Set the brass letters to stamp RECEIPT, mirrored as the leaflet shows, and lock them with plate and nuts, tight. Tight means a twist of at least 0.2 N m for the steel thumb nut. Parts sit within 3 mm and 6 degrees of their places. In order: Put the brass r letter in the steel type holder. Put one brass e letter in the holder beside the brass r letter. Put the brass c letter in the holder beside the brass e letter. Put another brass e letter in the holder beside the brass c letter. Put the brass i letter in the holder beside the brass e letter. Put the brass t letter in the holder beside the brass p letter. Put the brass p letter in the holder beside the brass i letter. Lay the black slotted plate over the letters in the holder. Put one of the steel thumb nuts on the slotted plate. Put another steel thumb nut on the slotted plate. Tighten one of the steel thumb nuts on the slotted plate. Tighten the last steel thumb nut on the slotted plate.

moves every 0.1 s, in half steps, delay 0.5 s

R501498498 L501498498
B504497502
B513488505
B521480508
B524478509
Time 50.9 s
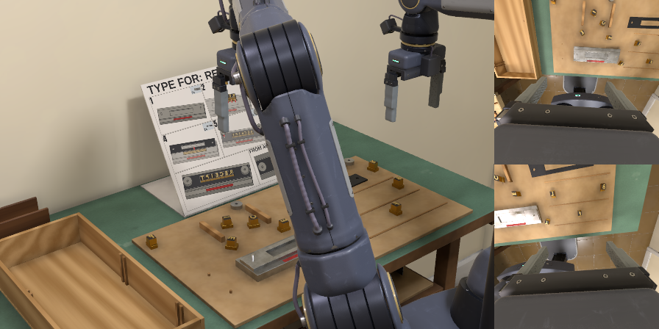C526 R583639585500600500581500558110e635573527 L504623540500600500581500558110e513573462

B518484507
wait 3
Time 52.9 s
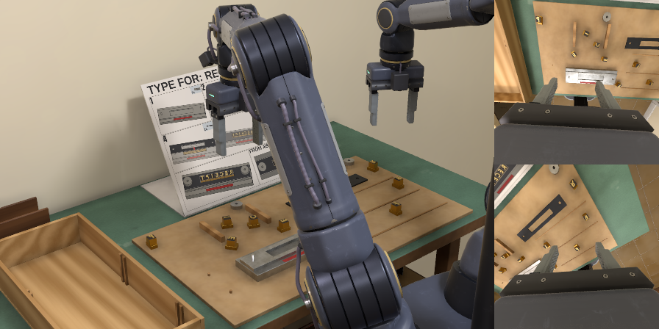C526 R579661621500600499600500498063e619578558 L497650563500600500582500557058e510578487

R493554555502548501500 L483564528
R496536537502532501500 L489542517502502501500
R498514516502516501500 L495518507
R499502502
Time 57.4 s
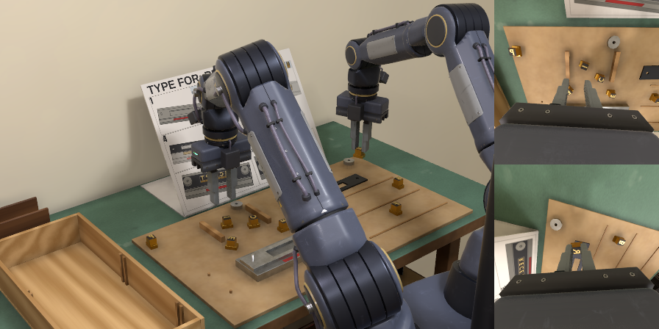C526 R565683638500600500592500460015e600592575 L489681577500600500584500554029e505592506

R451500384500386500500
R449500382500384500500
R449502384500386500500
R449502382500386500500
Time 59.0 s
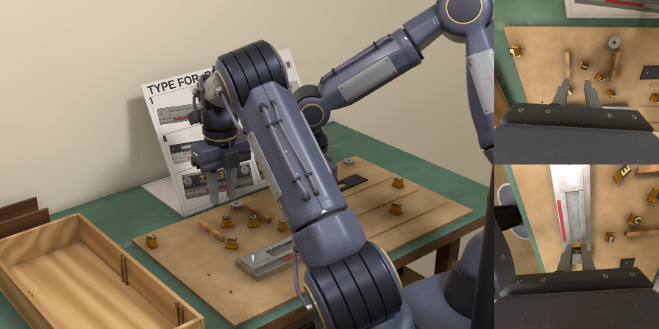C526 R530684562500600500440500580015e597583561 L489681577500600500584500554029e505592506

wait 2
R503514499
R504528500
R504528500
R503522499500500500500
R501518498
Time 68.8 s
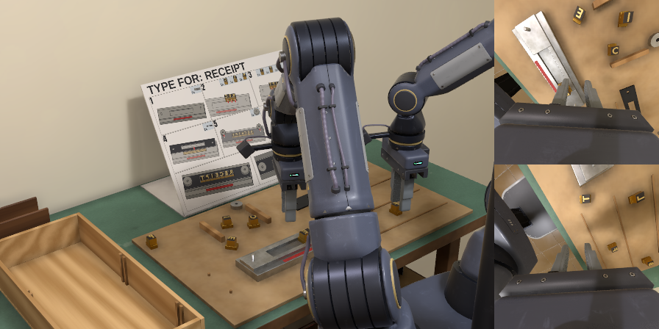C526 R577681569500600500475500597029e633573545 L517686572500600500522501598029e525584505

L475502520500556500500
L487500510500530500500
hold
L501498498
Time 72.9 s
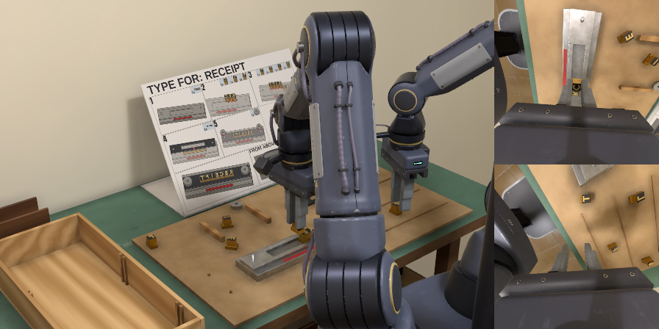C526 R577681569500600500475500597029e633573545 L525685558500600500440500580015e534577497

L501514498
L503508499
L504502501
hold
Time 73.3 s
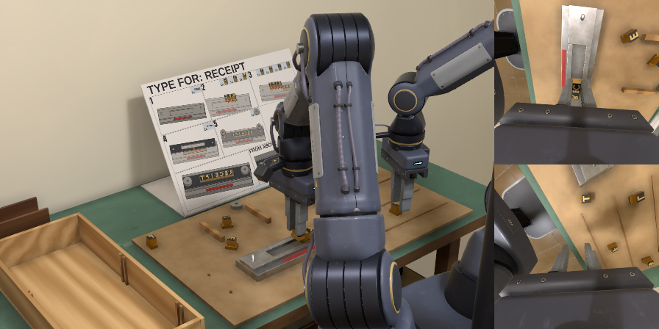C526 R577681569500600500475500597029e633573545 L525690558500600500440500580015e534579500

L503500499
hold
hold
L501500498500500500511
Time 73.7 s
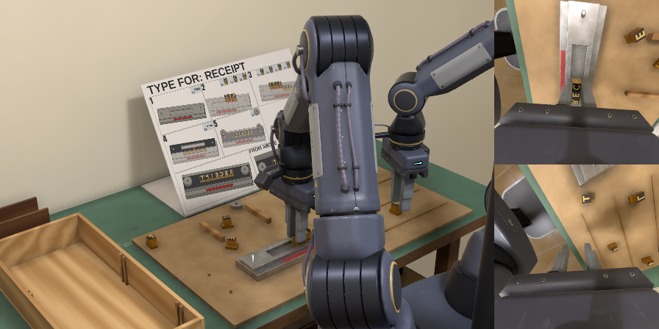C526 R577681569500600500475500597029e633573545 L525692558500600500440500580015e535580502

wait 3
L501500498
hold
L501490498
L501476498
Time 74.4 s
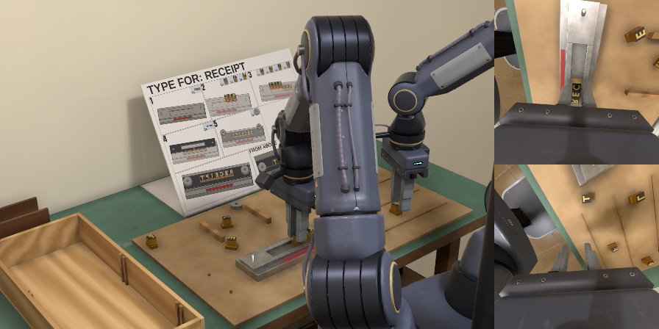C526 R577681569500600500475500597029e633573545 L525692558500600500440500580016e535580502

L485466501500490500500
L456466502500474500503
L428476504500458500500
L408492505500446500500
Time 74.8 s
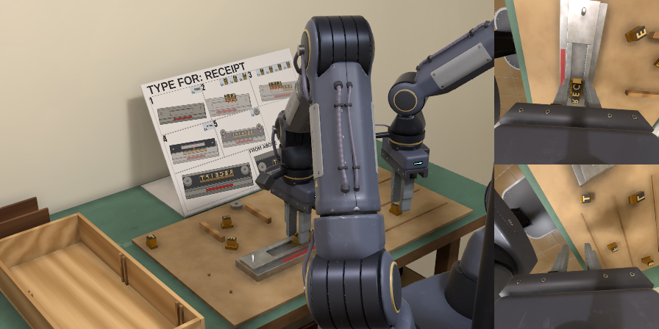C526 R577681569500600500475500597029e633573545 L525693558500600500440500580026e535580502

L403504507500444500500
L403508507500444500500
L423506504500454500500
L443504504502466501500
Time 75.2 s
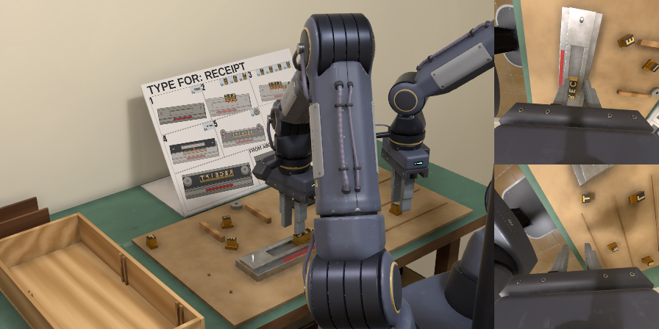C526 R577681569500600500475500597029e633573545 L517686559500600500427500568026e533579499

L468502500502480501500
hold
hold
L501498498
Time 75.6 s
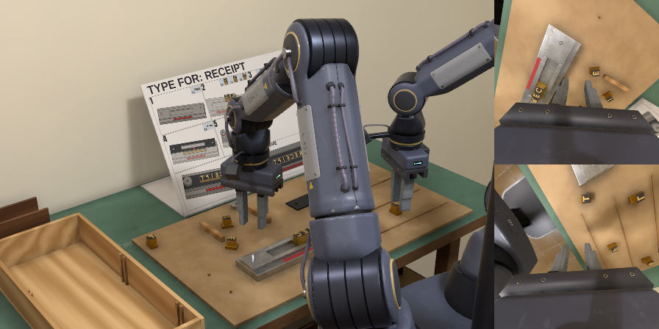C526 R577681569500600500475500597029e633573545 L497687561501600499406501534029e527583505

hold
L500508500500502500500
L500524500500506500500
L498536499500506500500
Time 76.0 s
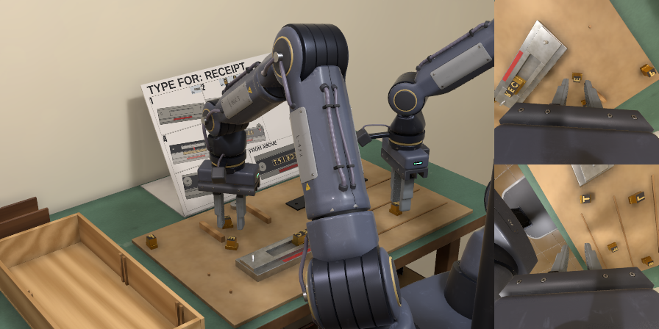C526 R577681569500600500475500597029e633573545 L493687562501600500403501525029e526584506

L501540498
L501530498
L501516496
L501504498500500500479
hold
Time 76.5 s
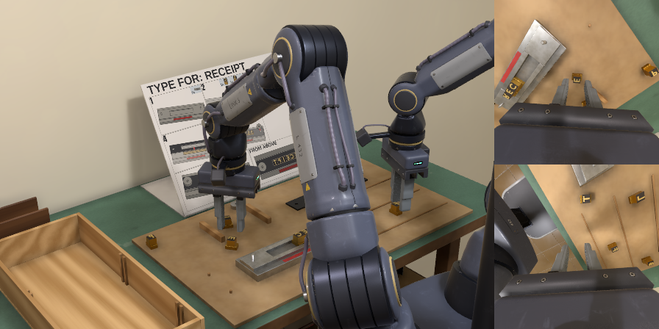C526 R577681569500600500475500597029e633573545 L493692562500600500404501528029e525586508

hold
hold
hold
hold
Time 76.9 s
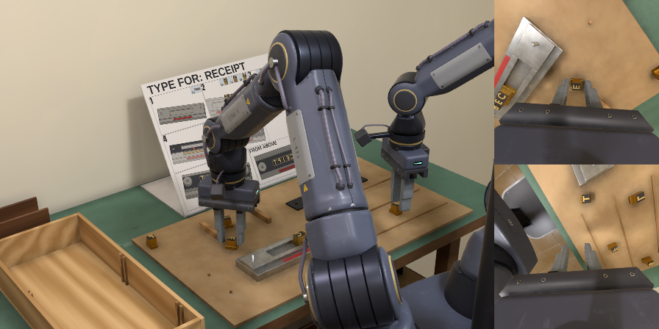C526 R577681569500600500475500597029e633573545 L493696562501600500404501529029e524588511

L501490498
L501472498
L506452496502504501500
L516436493500510500500
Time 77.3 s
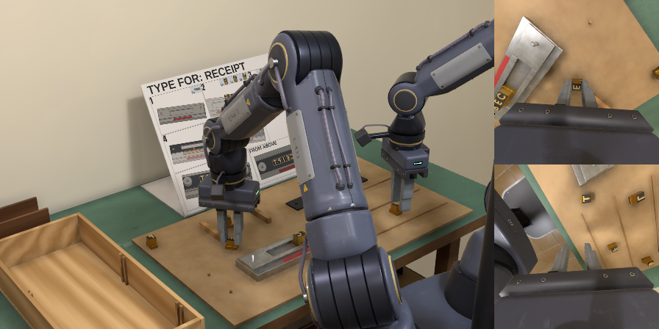C526 R577681569500600500475500597029e633573545 L493696562501600499404501529016e524588511

L540442490500526500500
L574470481500546500500
L597492476500560500500
L599502476500562500500
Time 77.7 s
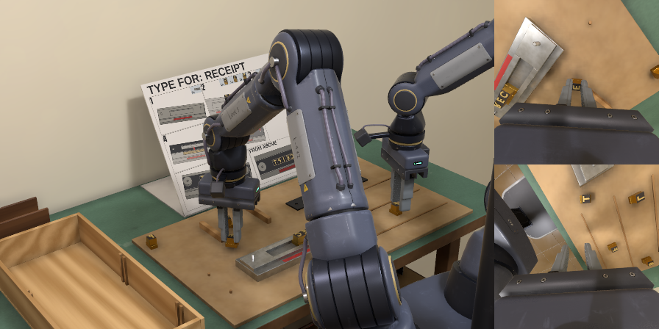C526 R577681569500600500475500597029e633573545 L493693562500600500404501529015e525585508

L585504479500554500500
L562504483500540500500
L534502490500522500500
L515500495
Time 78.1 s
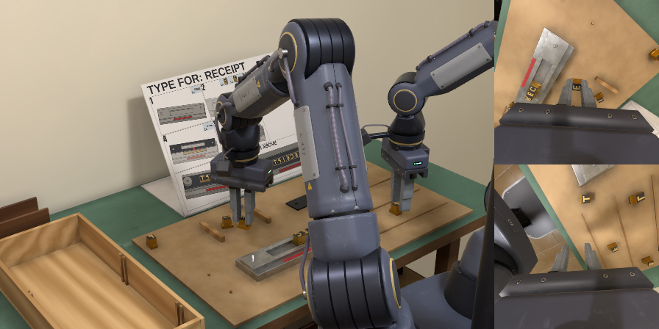C526 R577681569500600500475500597029e633573545 L504684559500600500415500552015e530579499

hold
hold
L501512498500500500500
L502526501
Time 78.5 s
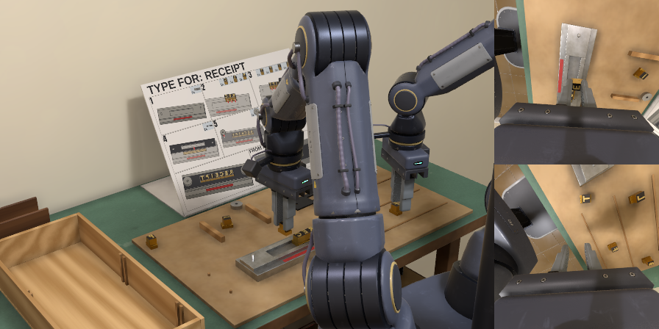C526 R577681569500600500475500597029e633573545 L521685555500600500439500579015e533577495

L503528499
L501522498
L501518498
L503516499
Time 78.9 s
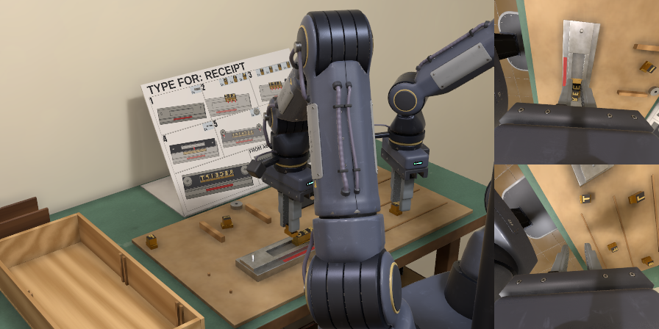C526 R577681569500600500475500597029e633573545 L521685555500600500440500580015e533577496

L504510500
L504502501
hold
hold
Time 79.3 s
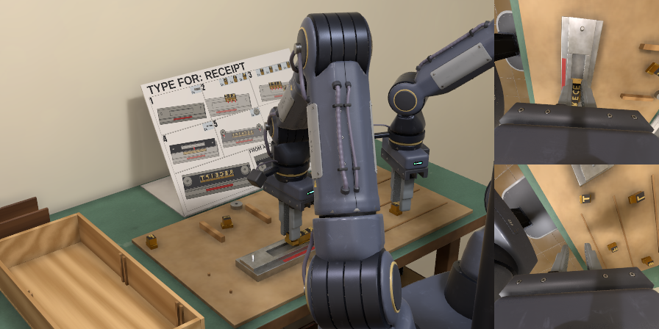C526 R577681569500600500475500597029e633573545 L522691555500600500440500580015e533579499

L503500499500500500511
hold
hold
hold
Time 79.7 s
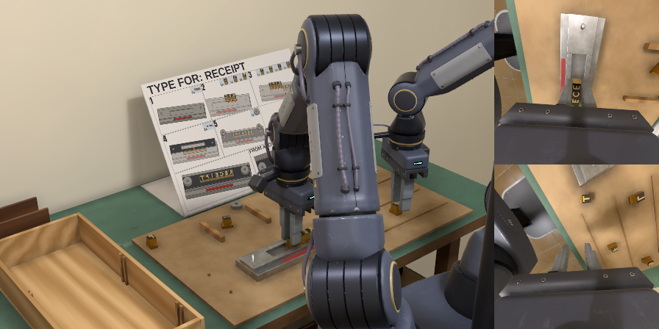C526 R577681569500600500475500597029e633573545 L522692556500600500440500580015e534579500

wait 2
L499496497
L499482497e490494487
L497466501500506500500e486490480
L482462514501534498503e476496489
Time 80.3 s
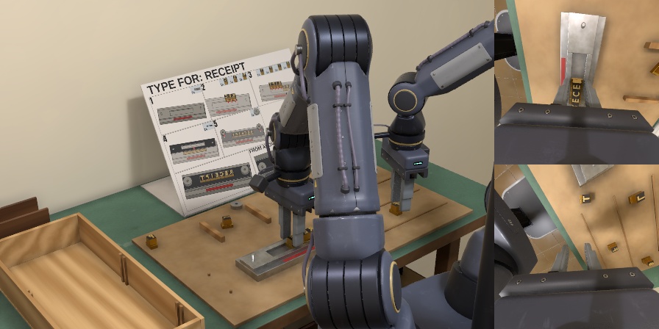C526 R577681569500600500475500597029e633573545 L522693556500600499440500580026e534579501

L463468529500564500500e461506502
L448484540500586500500e449516516
L441498546500598500500
L441504546500600500500
L441504546500602500500
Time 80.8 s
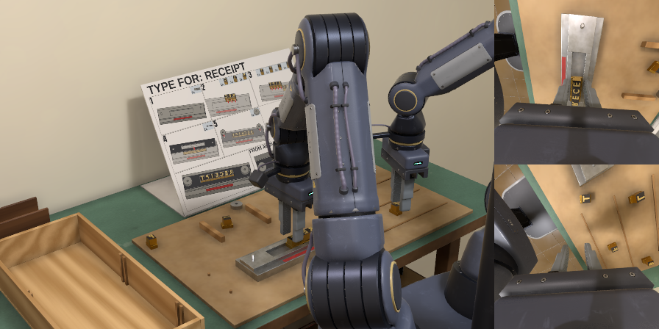C526 R577681569500600500475500597029e633574545 L522688556500600499444500583026e531578498

L441504546501602498500
L441504546503600499500
L445504543502596501500
L451504539500590500500
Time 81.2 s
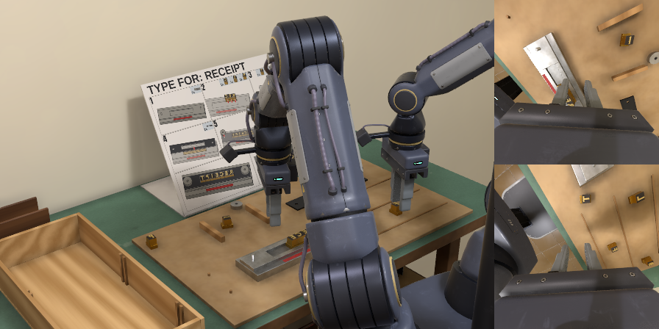C526 R577681569500600500475500597029e633573545 L511686566500600499506501600029e519583503

L462502530500570500500
L472502521502548501500
L487500510502524501500
hold
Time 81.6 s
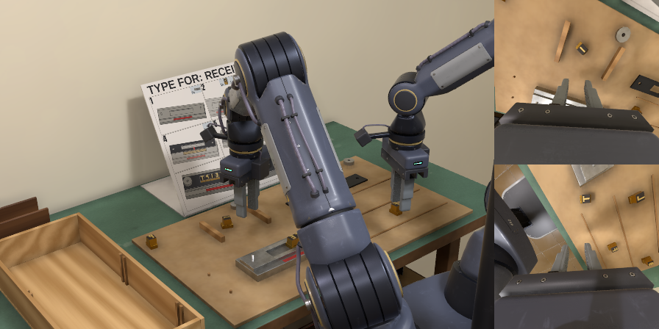C526 R577681569500600500475500597029e633573545 L498687576500600500573500569029e507592509

hold
hold
hold
R479504498 L501516498500498500500
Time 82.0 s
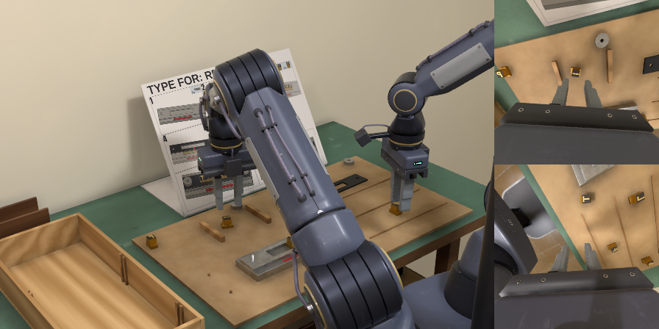C526 R577681569500600500475500597029e633573545 L490687583500600500596500529029e502598512

R457512500 L501532496
R429520505 L499540497500498500500
R412524505 L499536497
R422520502 L499524497
R446514501 L501508496500498500479
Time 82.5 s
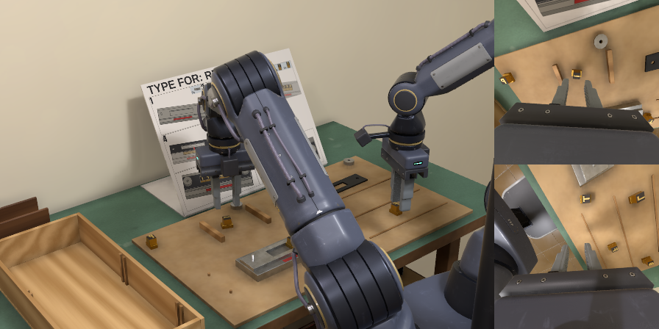C526 R576681569500600500475500597029e632574546 L490688583500600500596500529029e502598512

R475506499
L503498499
hold
R501498498
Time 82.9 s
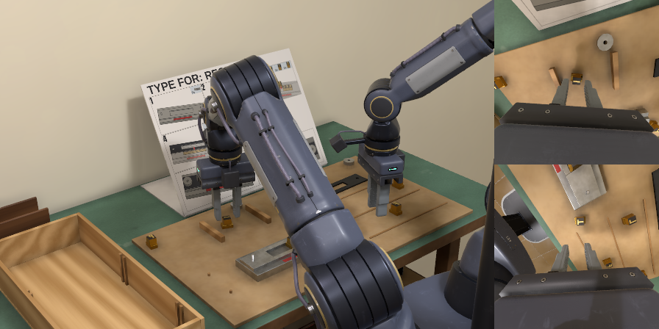C526 R559686570500600500475501597029e617577557 L490696583500600500596500530029e502601514

hold
L499496497
L499482497
L501462496502502501500
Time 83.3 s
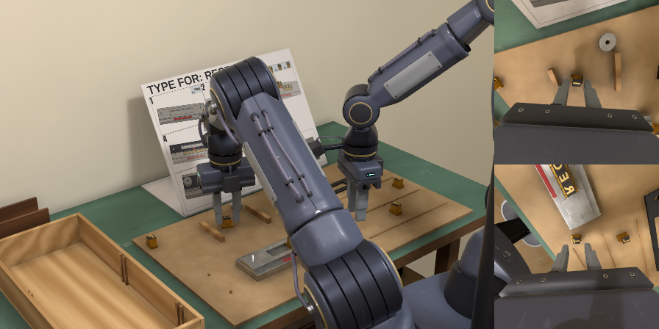C526 R556687570500600500475500597029e614578558 L490696583500600500595500530016e502601514

L510442491500510500500
L519434479500522500500
L540452458500550500500
L564480435500578500500
L574498421500590500500
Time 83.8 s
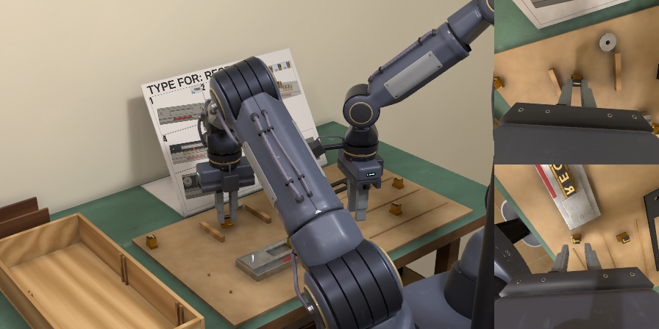C526 R555687570500600500475500597029e614578558 L490693583500600500595500530015e502599513

L574502419500592500500
L574502421498592499500
L569502428498586499500
L551502445500564500500
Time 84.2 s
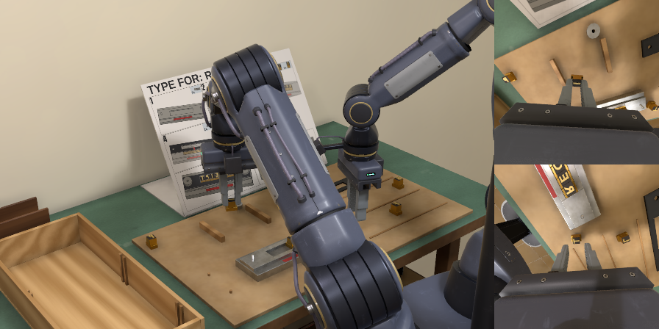C526 R555687570500600500475500597029e614578558 L499683574500600500600500494015e503590503

L533502464500542500500
L518500481498522499500
hold
hold
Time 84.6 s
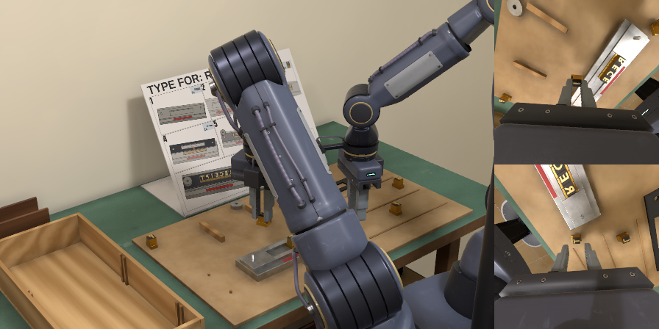C526 R556687570500600500475500597029e614578558 L514684558500600500575500433015e503583492

hold
L501514498
L501526498
L501526498
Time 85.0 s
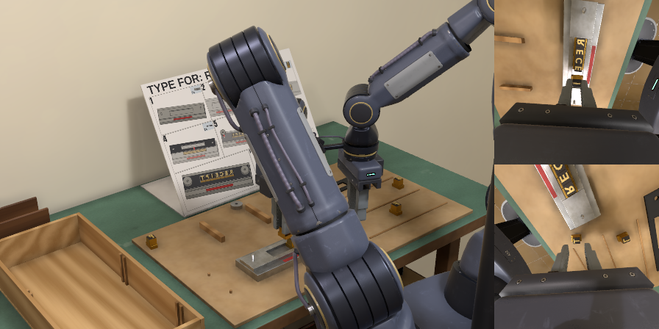C526 R555687570500600500475500597029e614578558 L518685553500600500560500420015e503582490

L501520498
L501518498
L500516500
L502510501
